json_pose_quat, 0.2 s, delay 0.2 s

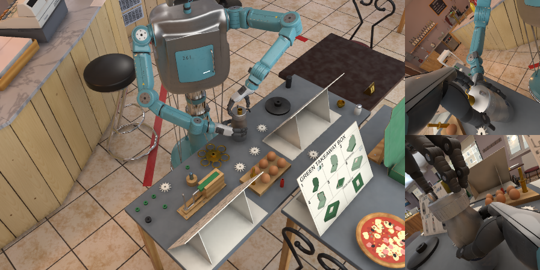R 433 134 86, -40 85 -35, 90 43 0, 72, tips 15 3 125, 21 91 126, 4 91 126. L 433 135 198, 0 2 -100, -20 98 2, 80, tips 16 1 124, 21 -94 125, 4 -94 125. Base. Camera 1722 -273 1486, -67 11 -73, 24 97 -7
{"right": {"position": [0.433, 0.134, 0.086], "rotation": [0.482, -0.438, -0.694, -0.308], "gripper": 0.072, "thumb": [0.015, 0.003, 0.125], "index": [0.021, 0.091, 0.126], "middle": [0.004, 0.091, 0.126]}, "left": {"position": [0.433, 0.135, 0.198], "rotation": [0.003, -0.099, 0.995, 0.008], "gripper": 0.080, "thumb": [0.016, 0.001, 0.124], "index": [0.021, -0.094, 0.125], "middle": [0.004, -0.094, 0.125]}, "base": [0.000, 0.000, 0.000]}

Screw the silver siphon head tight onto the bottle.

{"right": {"rotation": [0.483, -0.438, -0.693, -0.308], "gripper": 0.058, "thumb": [0.017, 0.037, 0.121], "index": [0.020, 0.068, 0.125], "middle": [0.004, 0.079, 0.125]}, "left": {"position": [0.431, 0.133, 0.179], "rotation": [0.003, -0.262, 0.965, 0.002]}}
